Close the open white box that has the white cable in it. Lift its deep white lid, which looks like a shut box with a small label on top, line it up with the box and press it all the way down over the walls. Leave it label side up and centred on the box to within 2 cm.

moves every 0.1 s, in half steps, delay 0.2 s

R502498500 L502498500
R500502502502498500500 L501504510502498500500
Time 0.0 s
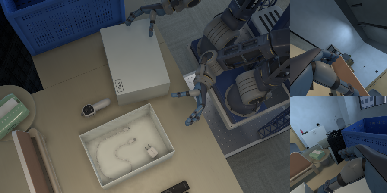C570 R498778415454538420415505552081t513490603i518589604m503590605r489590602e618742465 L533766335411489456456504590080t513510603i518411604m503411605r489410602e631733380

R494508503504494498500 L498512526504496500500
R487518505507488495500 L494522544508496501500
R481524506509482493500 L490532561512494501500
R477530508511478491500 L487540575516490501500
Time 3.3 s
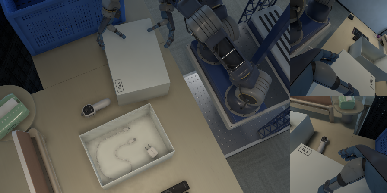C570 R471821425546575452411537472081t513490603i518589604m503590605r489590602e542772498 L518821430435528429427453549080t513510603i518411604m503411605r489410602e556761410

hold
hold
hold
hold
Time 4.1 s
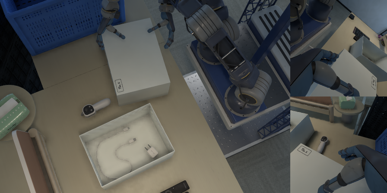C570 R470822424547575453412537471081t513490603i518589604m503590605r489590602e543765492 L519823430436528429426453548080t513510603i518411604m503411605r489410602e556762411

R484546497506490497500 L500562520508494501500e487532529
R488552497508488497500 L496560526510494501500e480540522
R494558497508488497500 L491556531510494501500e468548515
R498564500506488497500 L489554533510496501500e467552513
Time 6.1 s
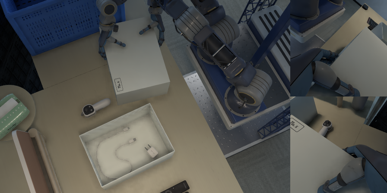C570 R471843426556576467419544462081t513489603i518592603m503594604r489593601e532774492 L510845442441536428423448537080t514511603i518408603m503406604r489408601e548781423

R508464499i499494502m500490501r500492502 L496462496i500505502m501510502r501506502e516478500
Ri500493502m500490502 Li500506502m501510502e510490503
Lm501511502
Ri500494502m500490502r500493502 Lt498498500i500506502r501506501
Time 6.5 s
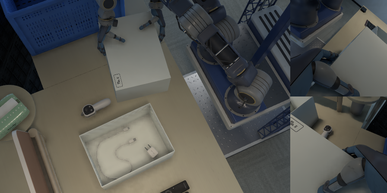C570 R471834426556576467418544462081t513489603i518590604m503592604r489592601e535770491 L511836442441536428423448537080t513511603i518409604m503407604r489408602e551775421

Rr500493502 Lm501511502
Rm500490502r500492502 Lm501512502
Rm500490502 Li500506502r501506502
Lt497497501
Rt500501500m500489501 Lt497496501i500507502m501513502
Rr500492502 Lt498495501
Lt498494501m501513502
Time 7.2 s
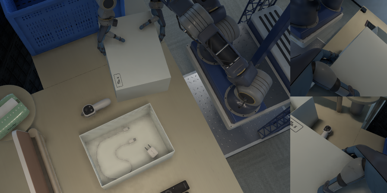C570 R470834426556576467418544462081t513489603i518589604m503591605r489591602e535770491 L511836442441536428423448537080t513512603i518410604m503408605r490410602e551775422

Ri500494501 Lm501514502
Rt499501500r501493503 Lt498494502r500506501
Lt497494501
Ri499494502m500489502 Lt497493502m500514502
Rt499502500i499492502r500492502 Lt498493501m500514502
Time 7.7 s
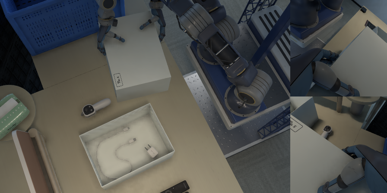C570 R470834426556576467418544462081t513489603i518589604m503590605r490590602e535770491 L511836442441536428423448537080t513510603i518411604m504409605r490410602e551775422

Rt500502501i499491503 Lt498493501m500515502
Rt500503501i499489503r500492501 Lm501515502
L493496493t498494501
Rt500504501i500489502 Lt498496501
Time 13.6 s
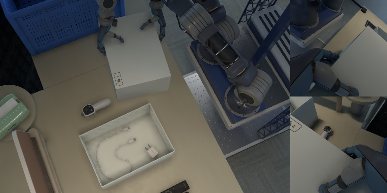C570 R470834426556576466418544463081t513493603i517587605m503589605r489590602e535770491 L511836442441536428423448537080t513508603i518413605m503410605r489410602e551775422

Rr501496501
hold
hold
Ri500488503
Rm501491502 Lm501513501
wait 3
Rt498501501 Lr501500500
hold
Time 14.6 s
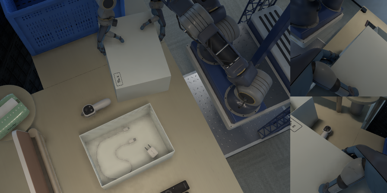C570 R470834426556576466418544463081t513492603i518587605m504590605r490590602e535770491 L511836442441537428423448537080t513508603i518413605m503410605r490410602e551775422

hold
hold
Rt499502500 Lr499500500
hold
hold
Rm500490501
hold
Lm502513502
hold
hold
Rm499490501
Lm501513501
hold
hold
Rm500490501
hold
hold
Lm500513501
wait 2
Rm501490501r500496502
Ri500487502 Li499513503
hold
Rr500496501
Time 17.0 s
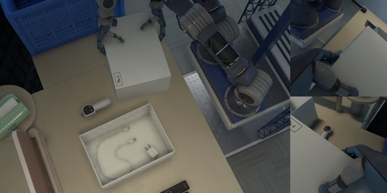C570 R470834426556576466418544463081t513493603i517587605m503590605r489590602e535770491 L511836442441536428423448537080t513508603i518413605m503410605r489410602e551775422

Ri500488503 Lm501513502
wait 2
Li500513503
Lt499498500
Rm499491501r500496500 Lm502513501
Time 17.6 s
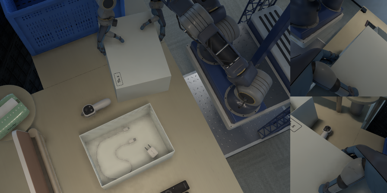C570 R470834426556576466418544463081t513492603i518587605m503590605r490590602e535770491 L511836442441537428423449537080t513507602i517412605m503410605r489410602e551775422

hold
Li501513502
hold
hold
Li500514503
hold
Rr500497502
Li500513503
hold
Ri499487502r500496501 Lt498499501i499513503m500512502
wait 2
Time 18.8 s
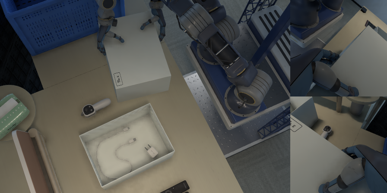C570 R470834426556576466418544463081t513492603i518587605m503590605r490590603e535770491 L511836442441536428423448537080t514507602i518413605m504410605r489410602e551775422

Rm500491502 Lt498498500
hold
Lt498498500
Rm501490501 Lt498498500
hold
hold
Rr500496500
Rt500501500m500491501
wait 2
Rr500497501
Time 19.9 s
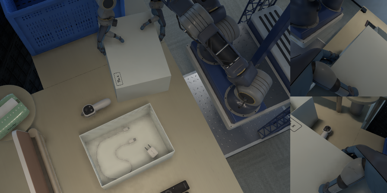C570 R470834426556576466418544463081t513492603i518587604m504590605r489590602e535770491 L511836442441536428423449537080t513507603i517413605m503410605r489410602e551775422

Lm501513501
hold
Rr500497502
Lm501512501
Li500513502
hold
Lt499499500
Li500513503
Ri500487503m500491500r500496501 Li501512503
hold
Rr500496500
hold
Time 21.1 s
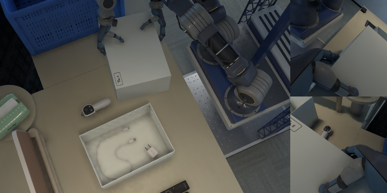C570 R470834426556576467418544463081t513492603i518587604m504590605r489590602e535770491 L511836442441536428423449537080t513508603i518413605m503410605r489410602e551775422

hold
Rm499491502
hold
Lt498498500i499513502
R510494503500502498500 L491490491500506504500
R507482507500506498500r500496502 L491478489500510504500t497498500
R503468510502512498500t499502500m500490501 L490462483498516504500
R499454516502518496500 L490450479498524504500
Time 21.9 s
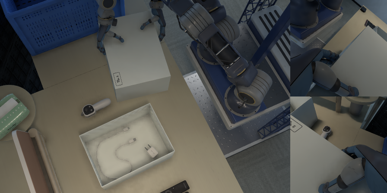C570 R470833426555576465418543464081t513492603i518588604m503590605r489590602e535770491 L511835442440537429423448538080t514507603i517413604m503410605r489410602e552775422

R498444520500524496500 L488438473500530504500m501512502
R498438518500530498500 L489432467500532504500
R503436514500532498500 L490432459498534504500i500513503
R505436509500532496500 L490432455498536502500
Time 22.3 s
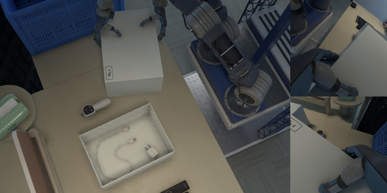C570 R467823430549576458413544477081t513493603i518588604m503590605r489590602e539765489 L510825439429537439430448549080t513507603i517413604m503410605r489409602e555766417

R508440505500532496500 L491434451500538502500i500513503
R512442497500532498500e542450464 L491438445500538504500i500514503
R517446492500532498500t498501501 L493442441500536504500t499499500
R520450484500532496500 L494446437500536504500i500513503
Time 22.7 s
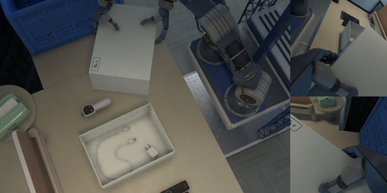C570 R465810432538576447410544499081t513493603i518588604m503590605r489590602e547756485 L509812430417537458444448565080t512507603i518412604m503410605r489409602e564751405

R522452476500532496500 L494450431502538502500
R527456466498532498500r501496501 L495452425502538502500
R530460459498532498500 L496456419500538504500
R533466451500532498500i499487503 L498462413500538504500
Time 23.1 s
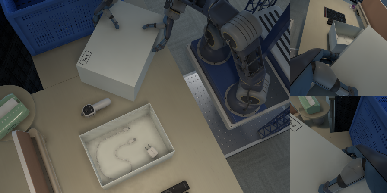C570 R467799429524576440413544521081t513493603i518588604m503590605r489590602e556746476 L509801417409537479461447576080t513507602i518412605m503410605r489409602e580739390

R538470439500532498500r500496500 L499466405500536502500
R541476430498530498500m500490502 L501472400500536502500t500499501
R542484422498528498500 L502478398502536502500m501513501
R540490415498528498500e547476408 L504484398502534502500
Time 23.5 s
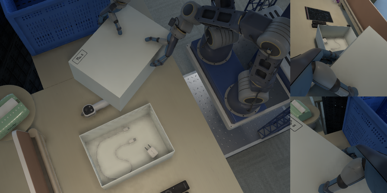C570 R471793420508576436421544542081t513493603i517587605m503590605r490590602e567737462 L509794397407537501480448583080t513507602i518413605m503410605r489409602e605732380

R539496409500526498500m501490501e534486433 L504490398502530502500
R539504407498522498500r500497501 L502496398500528504500t499498500
R537508405498520498500 L501500400500526504500m501511501
R535510403498516498500t498502500i500488502 L503504402500524502500
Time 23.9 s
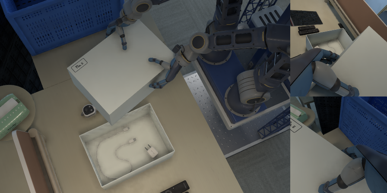C570 R477791404495576436431544558081t513492603i517587605m503589606r490589602e576732444 L510793375409537520497447585080t514508603i518414605m504411605r489410602e625732378

R533510405498514500500 L502506410502522502500
R528512416498512500500m500492501r500498501 L499506426502518504500
R523512426498508500500 L498506438500514504500t498499500m500510501
R519512429498506500500r500498501 L497506442500514504500
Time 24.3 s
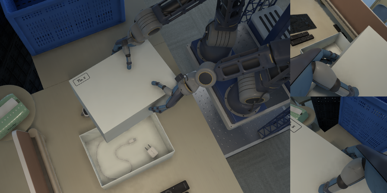C570 R482793387487576437439544566081t513492603i518586605m504589606r490589602e578731437 L511795353413537533509447584080t514507603i518414605m504412605r489410602e629732373

R517512427498506500500 L495508441500512504500
R517514423500506500500m501493500 L496510439502512502500m501509502
R515516421500506500500r500499501 L494512437502512502500
R512520411498504500500 L491518427502510502500
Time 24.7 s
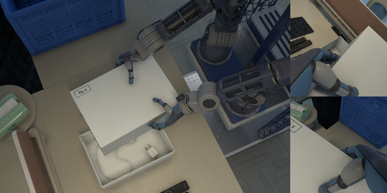C570 R484796374483576437444545570081t513492603i518586605m503589606r490589602e577732428 L511797338415537538515447584080t513507603i518414605m503412605r489410602e627733361

R509524400498504500500m500493501 L490520419500510504500m501509501
R503524400500504500500 L486522418
R501522408m500494501e496530411 L483522428500508502500e490540413
R499518426 L483520446e488534433
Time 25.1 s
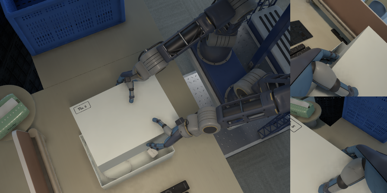C570 R485801357480576438447545572081t513492603i518586605m504589605r490590603e577734413 L510802320417536543519447583080t513507603i518414605m503411606r489410602e628738341

R499514442m500494501r499499500 L485514464m501508501e491526451
R501508464 L489506487e492516473
Le495506489
R507498489r500499500 Lm501507501
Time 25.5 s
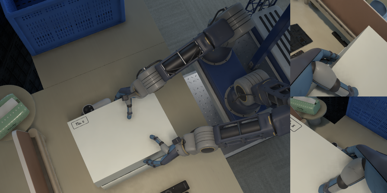C570 R483804345480577439448544573081t513492603i517586605m504589605r489590603e575740399 L507806308418537544520447582080t513507603i518414605m503411606r489410602e626745327

Rm500495501
Rr500499499
hold
Lm500506501
Ri500488503
Rr500499501 Lt500499500
Rt499502501
Rr501499501 Lm501506500
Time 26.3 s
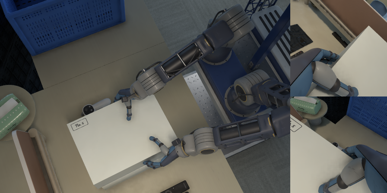C570 R483804345480577439448544573081t513492603i517587605m503589605r489590601e575740398 L507806307418537544520447583080t513507603i518414605m503411606r489410602e625746326

Rt499502500
Lm501505500
Ri500488502m500495501 Lm501505501
hold
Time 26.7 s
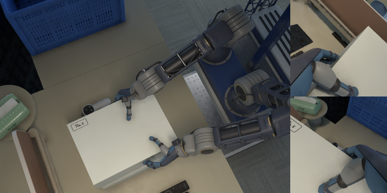C570 R483805345480577439448544573081t513492603i518587605m503589605r490590602e575740398 L507806307418537544520447583080t514507603i517414605m503411605r489410602e625746326

hold
Lt499500500m501505501
Rr500499501
hold
Rr499499500 Lm500504501
Rt498502500m499495500
Lt498499500
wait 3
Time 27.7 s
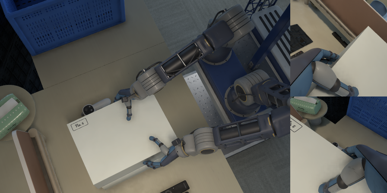C570 R483805345480577439448544573081t513492603i518587605m503590605r489590602e575740398 L507806307418537544520447583080t513507603i517414605m503411605r489410602e625746327

Rm500495501
Rr500499501 Lm501504501
hold
Lt499500500
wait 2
Lt500499500
Rm501495502 Lm500504501
Rr501498500
hold
Rm500495501
Lm501504501
Rm500495500r500499500
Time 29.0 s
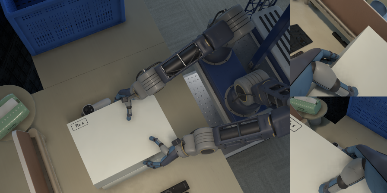C570 R483805345480577439448544573081t513492603i518587605m504590605r490590602e575740398 L507806307418537544520447583080t513506603i517414605m504410605r489410602e625746327

hold
hold
Rr499499500
hold
hold
Rr500499501
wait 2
Rm499495501
hold
R509500491r500498500 L497498512
R513508491498500500500 L503506512502504500500
R519514492 L507512513m500503500
R519512492500500500500m500495500 L507512513502504500500t501500500
R515508491 L503508512502506500500
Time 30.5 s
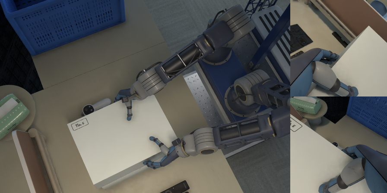C570 R483805345480577439449545573081t513492603i518587605m503590605r489590602e575740398 L508806307418537544520447582080t513506603i518414605m504410605r489410602e626746326

R511512491t499502501 L499510512
R509516491 L497514512t499500500
R507516493r500499501 L495516514t499502501m500504501
R507516493t499502500 L495516514t499503500
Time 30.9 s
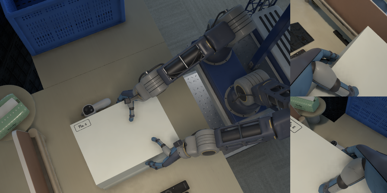C570 R485808345479577440449544574081t513492603i518587605m503589605r489590602e576740397 L509809307419538545520446582080t514506603i517414605m503410605r489410602e627747325

R507518491m500496501 L497514514t499503500i501512502
R507516491 L497514512
R507508491
Li500513503
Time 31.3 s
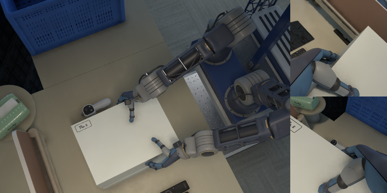C570 R485812345479577440449544574081t513492603i518587605m503589605r489590602e576741396 L509813307419538545520446582080t513509603i518414605m503410605r489410602e624746326

hold
hold
Rt498502500 Li500512502
hold
Lm501503501
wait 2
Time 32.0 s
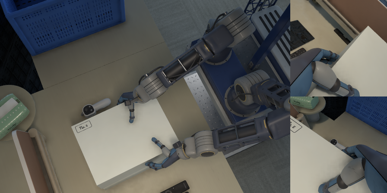C570 R485813345479577439449544574081t514492603i518587605m503590605r489590602e576741396 L509814307419538545520446582080t513510603i518414605m504410605r489410602e623746326

Rm501496502
hold
Rr500498500 Lm500504501
Rt497502501
Rm500495500
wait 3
Li499512502
Rr500499500
hold
Rm499496500
Rt498502500
Rr500499501
hold
Rt498502500r500499501 Li501512502
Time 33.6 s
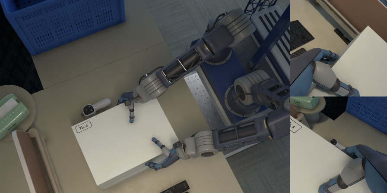C570 R485813345479577439449545574081t513492603i518587605m503589605r489590602e576741396 L509814307419538545520446582080t513510603i517414605m503410605r489410602e623746326

Rm500496501 Li501512503
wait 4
R507518491 L495518512
R507540491 L495540512
R507558491m501496501 L495556514
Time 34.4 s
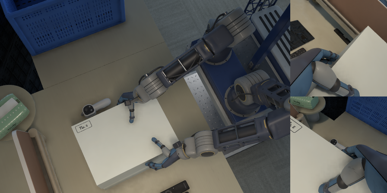C570 R485813345479577440449544574081t513492603i518587605m503590605r489590602e576741395 L509814307419538545520446582080t513510603i518413605m503410605r489410602e623746326

R507566491r500499500 L497564514e438496502
R507570491 L497568512e436502494
R507572491 L497570512m500505501e439512484
R507572493 L497570512e448524471
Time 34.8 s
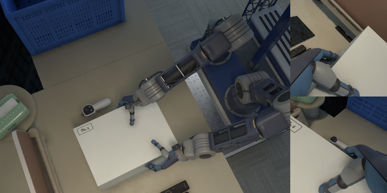C570 R485824345479577440449544574081t513492603i518587605m504590605r489590602e574744391 L509825307419537545521446582080t513510603i518413605m503410605r489410602e614744327

R509572491 L497570512e460534456
R507562491m500496500r500498500 L497562512e470538453
R507552491 L497552512e478536458
R507538493 L495538514e485530466
